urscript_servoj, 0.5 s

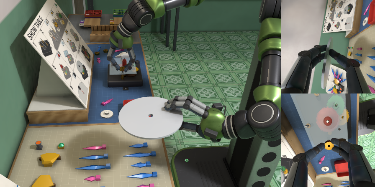R joints -25 2 80 -27 -50 -136, 499 -70 85, 0 -1 -100, -99 13 0, 15, tips 0 -16 144, 12 15 146, -12 16 146. L joints 66 -13 77 61 -80 -115, 384 336 177, 88 -45 17, 15 -8 -98, 0, tips 0 9 144, 12 -7 146, -12 -6 146. Torso joints 825. Base. Camera 528 928 625, -9 -83 -56, -100 9 2
servoj([-0.4331, 0.0335, 1.3980, -0.4716, -0.8763, -2.3746]) # right
rq_move(225) # right
set_thumb([0.000, -0.016, 0.144]) # right
set_index([0.012, 0.015, 0.146]) # right
set_middle([-0.012, 0.016, 0.146]) # right
servoj([1.1598, -0.2312, 1.3435, 1.0693, -1.4007, -2.0013]) # left
rq_move(255) # left
set_thumb([0.000, 0.009, 0.144]) # left
set_index([0.012, -0.007, 0.146]) # left
set_middle([-0.012, -0.006, 0.146]) # left
set_torso([0.825])
set_base([0.000, 0.000, 0.0000])

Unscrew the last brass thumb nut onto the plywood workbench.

servoj([-0.4125, 0.0171, 1.4877, -0.4413, -0.9435, -2.4086]) # right
rq_move(255) # right
set_thumb([0.000, -0.004, 0.140]) # right
set_index([0.012, 0.005, 0.142]) # right
set_middle([-0.012, 0.006, 0.142]) # right
servoj([1.1604, -0.2316, 1.3436, 1.0707, -1.4007, -2.0036]) # left
set_thumb([0.000, -0.016, 0.130]) # left
set_index([0.012, 0.020, 0.129]) # left
set_middle([-0.012, 0.017, 0.132]) # left
